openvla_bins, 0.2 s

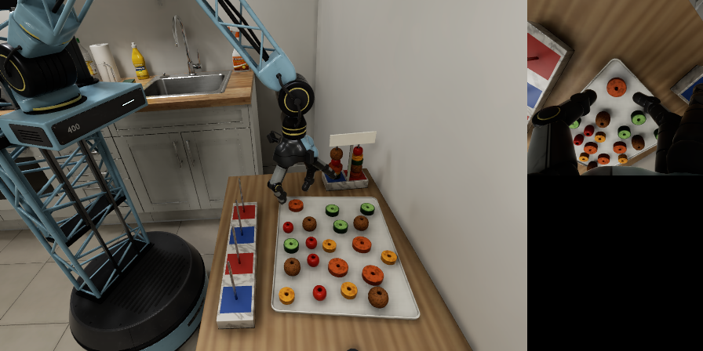R 88 43 779, 7 83 56, 81 -38 46, 63, tips 0 -44 175, 30 125 157, 0 42 178, -30 125 157. Camera 546, -7 -83 -56

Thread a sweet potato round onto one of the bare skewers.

128 129 129 128 128 128 98 128 130 129 128 128 128 128 125 128 128 128 128
